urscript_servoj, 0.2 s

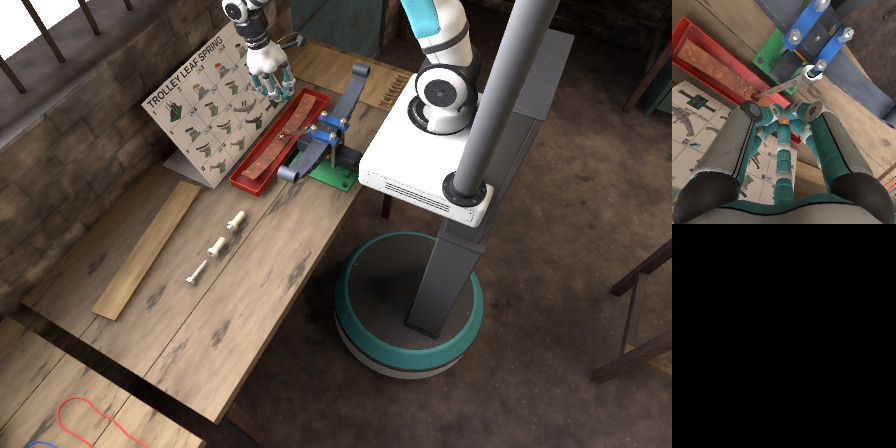R joints -3 24 112 0 61 -73, 476 26 1082, -29 -1 -96, 22 97 -8, 13, tips 0 -14 147, 14 -4 147, 8 12 147, -9 12 146, -14 -5 146. Torso joints 811. Base. Camera -76 798 1923, 24 -47 -85, -89 -45 0
servoj([-0.0576, 0.4133, 1.9558, 0.0046, 1.0618, -1.2802])
rq_move(234)
set_thumb([0.000, -0.014, 0.147])
set_index([0.014, -0.004, 0.147])
set_middle([0.008, 0.012, 0.147])
set_ring([-0.009, 0.012, 0.146])
set_little([-0.014, -0.005, 0.146])
set_torso([0.811])
set_base([0.000, 0.000, 0.0000])

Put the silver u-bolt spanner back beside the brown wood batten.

rq_move(223)
set_thumb([0.000, -0.018, 0.147])
set_index([0.018, -0.006, 0.148])
set_middle([0.010, 0.014, 0.147])
set_ring([-0.011, 0.015, 0.146])
set_little([-0.019, -0.006, 0.148])
set_base([0.000, 0.000, 0.0001])
